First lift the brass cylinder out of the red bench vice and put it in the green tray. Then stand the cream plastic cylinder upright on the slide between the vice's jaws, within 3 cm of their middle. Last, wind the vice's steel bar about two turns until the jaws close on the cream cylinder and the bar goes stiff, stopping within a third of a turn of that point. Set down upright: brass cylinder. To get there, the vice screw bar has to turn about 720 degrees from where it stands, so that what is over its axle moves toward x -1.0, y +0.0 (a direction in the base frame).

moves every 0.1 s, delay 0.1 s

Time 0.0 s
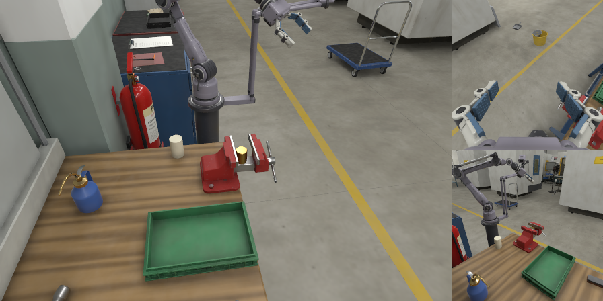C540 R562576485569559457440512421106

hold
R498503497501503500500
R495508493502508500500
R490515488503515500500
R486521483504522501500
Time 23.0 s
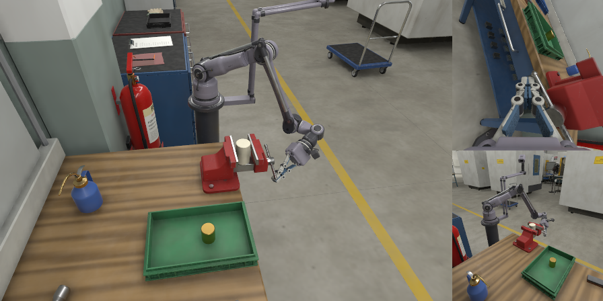C540 R546675426433539437437426522000

R498458505
R495462519
R493468530
R491479540499501501500
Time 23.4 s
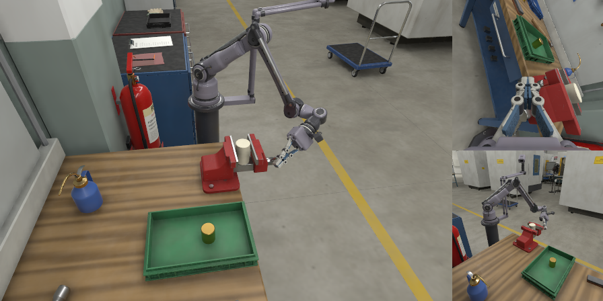C540 R545660433434539436436426521000

R490490545
R490504546499501501500
R491516544
R493527535499501500500
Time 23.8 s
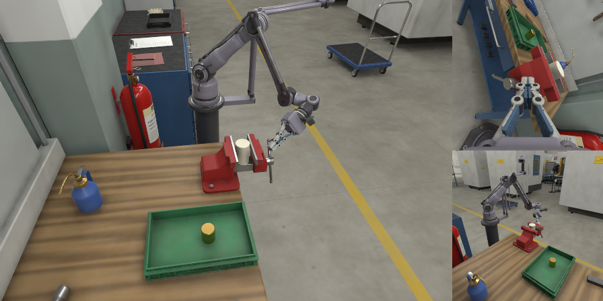C540 R542661450434537435437426523000

R494536528
R497541513
R499542498
R502539484
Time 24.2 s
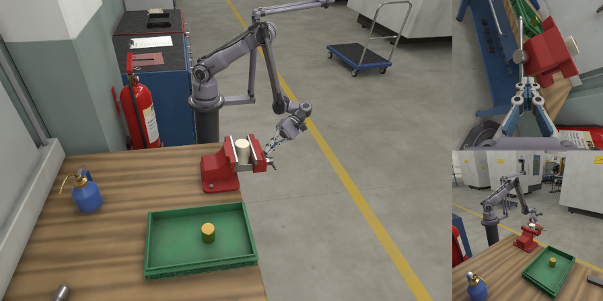C540 R540677456433536435437426524000

R503533472
R504523462502500499500
R504512455
R505499453
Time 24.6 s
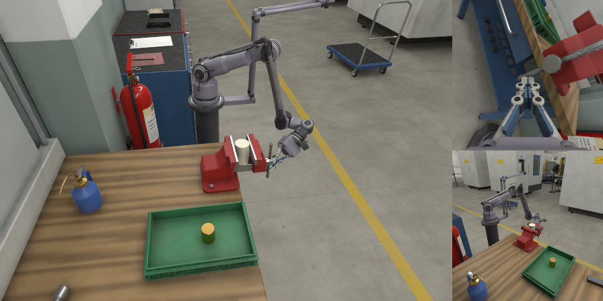C540 R542687442433537436437426523000

R505486456501499500500
R504474464
R503465473
R501459487500499500500
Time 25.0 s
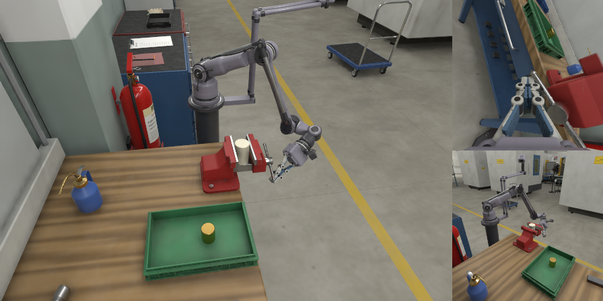C540 R544677426433538436437426522000

R499458501
R496460515
R493466527499500501500
R491475538
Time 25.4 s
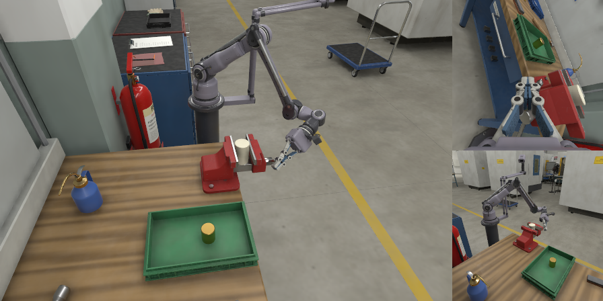C540 R544661431434539436436426521000

R491486544499501501500
R490499546
R491510545499501501500
R492520537
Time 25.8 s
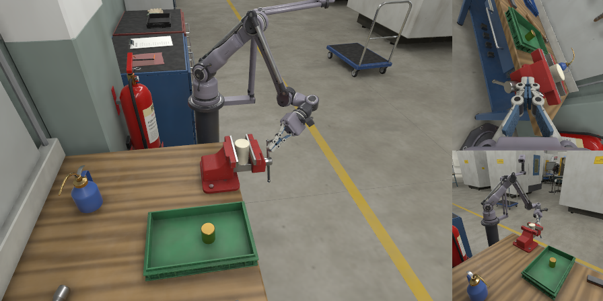C540 R540659449434537435437426522000

R494527529500502500500
R496528519
R498527510
R499522503
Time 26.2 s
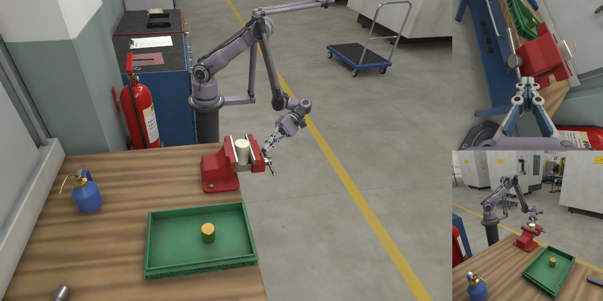C540 R539671457433536435437426524000

R500518499
R500515497
R500513496
R500510496
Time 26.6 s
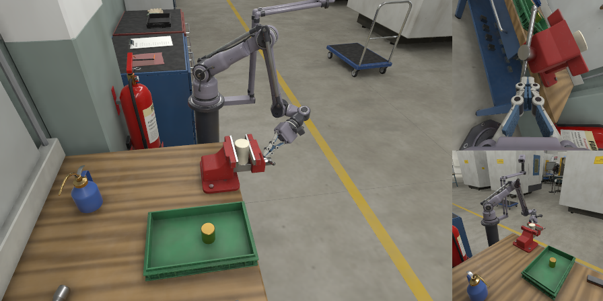C540 R539677456433537436437426524000

R501508496
R501506496
R501505496
R500503498
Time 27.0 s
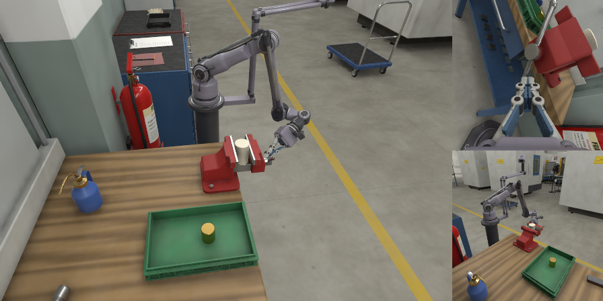C540 R539680455433537436437426524000

hold
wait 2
R500502498
R500504496
R500505495
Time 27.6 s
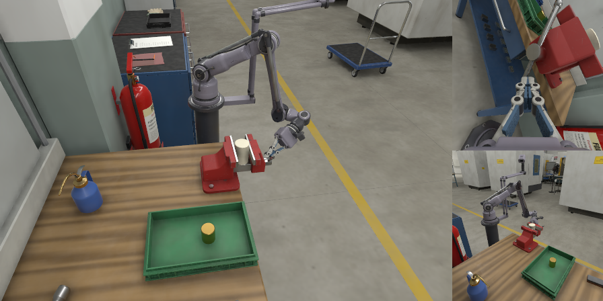C540 R539681454433537436437426524000

R500505495
R500504495
R500499501
hold
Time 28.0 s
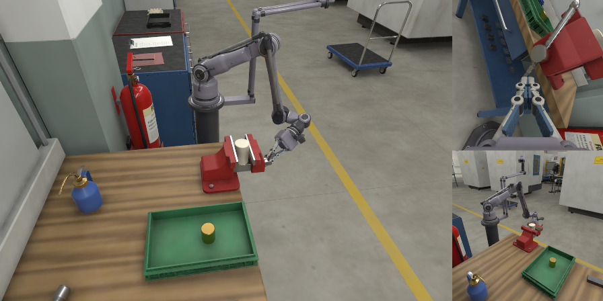C540 R539683452433537436437426524000

hold
hold
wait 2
R506496505
R514492509
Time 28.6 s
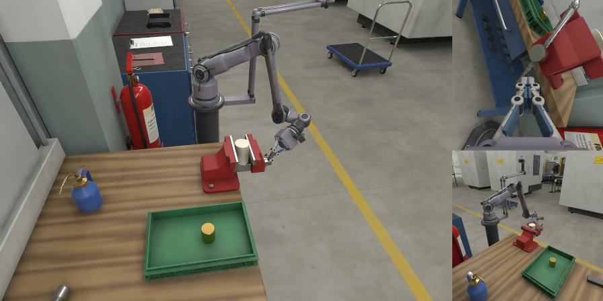C540 R540682453433537436437426524000

R526487509503499497500
R535483508506500494500
R532478507508500491500
R525476505510500489540
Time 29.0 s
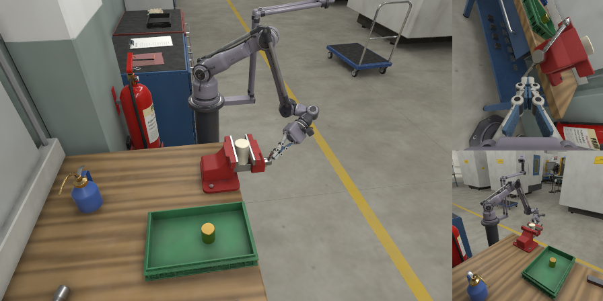C540 R552675457435545438433429519000

R518480502509500491540
R511487501505500494540
R505494500502500497540
R501499500501500499540
